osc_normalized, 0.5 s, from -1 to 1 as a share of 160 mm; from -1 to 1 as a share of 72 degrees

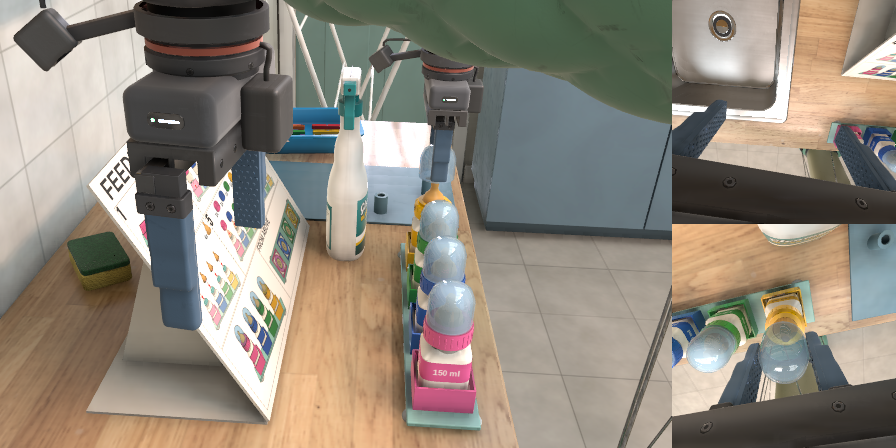R 520 28 1071, 0 0 -100, 14 -99 0, 44. L 633 526 1208, 0 0 -100, 0 -100 0, 110. Base. Camera 492 874 1430, 17 -86 -48, -98 -20 2

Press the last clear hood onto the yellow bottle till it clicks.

[0.007, -0.005, -0.183, 0.000, 0.000, 0.000, 0.34, 0.000, 0.003, -0.001, 0.000, 0.000, 0.000, -1.00, 0.000, 0.000, 0.000]
